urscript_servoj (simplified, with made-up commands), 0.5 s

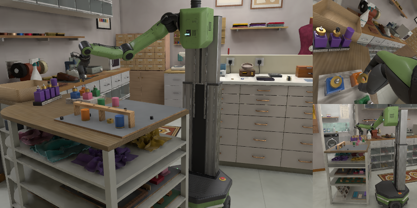R joints 35 45 61 -108 93, 444 -612 1022, 0 3 -100, -56 -83 -3, 14, tips 15 26 124, 15 65 125, 6 45 63, -10 42 56. Torso joints 825. Base. Camera 1714 593 1260, -86 -46 -24, -47 89 -2
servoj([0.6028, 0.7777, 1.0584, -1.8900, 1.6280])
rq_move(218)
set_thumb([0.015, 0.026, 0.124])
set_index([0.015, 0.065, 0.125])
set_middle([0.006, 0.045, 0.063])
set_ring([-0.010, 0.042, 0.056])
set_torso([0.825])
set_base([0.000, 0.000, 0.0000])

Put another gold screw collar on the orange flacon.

servoj([0.5895, 0.8045, 0.9801, -1.9052, 1.7669])
rq_move(255)
set_thumb([0.016, 0.039, 0.121])
set_index([0.017, 0.053, 0.122])
set_base([0.000, 0.000, -0.0002])
